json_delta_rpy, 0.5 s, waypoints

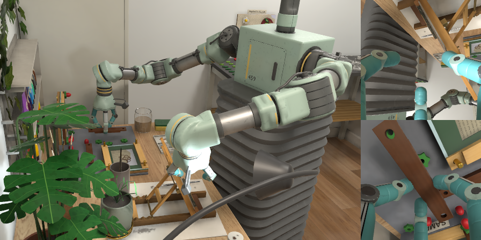R 482 -461 83, 2 -1 -100, 98 17 1, 27, tips 0 -19 146, 23 13 147, -17 10 145. L 506 155 235, -49 -45 -75, 87 -35 -36, 61, tips 0 39 147, 33 -19 146, -33 -19 146. Base. Camera 1058 807 763, -55 -72 -42, -81 58 6

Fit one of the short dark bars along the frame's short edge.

{"right": {"position": {"x": -26.0, "y": 68.1, "z": -9.7}, "rotation": {"roll": 0.8, "pitch": 0.4, "yaw": 0.5}, "grip": 0.08, "thumb": {"thumb_x": 0.0, "thumb_y": 3.4, "thumb_z": -1.8}, "index": {"index_x": -10.0, "index_y": -5.0, "index_z": -4.0}, "middle": {"middle_x": 4.0, "middle_y": -2.0, "middle_z": -2.0}}, "left": {"position": {"x": 0.0, "y": 0.3, "z": -0.2}, "thumb": {"thumb_x": 0.0, "thumb_y": 0.1, "thumb_z": -0.1}, "index": {"index_x": -0.1, "index_y": -0.1, "index_z": -0.1}, "middle": {"middle_x": -0.3, "middle_y": -0.6, "middle_z": -0.3}}}
